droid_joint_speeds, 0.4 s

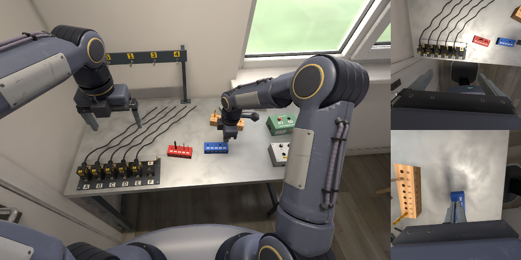R joints -6 46 -2 93 -26 45 117, 508 -171 78, 0 0 -100, -100 6 0, 3. L joints -22 10 -4 97 -19 80 22, 403 181 332, 0 0 -100, 0 -100 0, 110. Torso joints 539. Camera 48 -6 746, 61 -5 -79, -8 -100 0

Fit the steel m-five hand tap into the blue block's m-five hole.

[0.01, 0.05, -0.02, 0.00, -0.01, -0.06, 0.01, 1.00, 0.00, 0.00, 0.00, 0.00, 0.00, 0.00, 0.00, 0.00, 0.000]
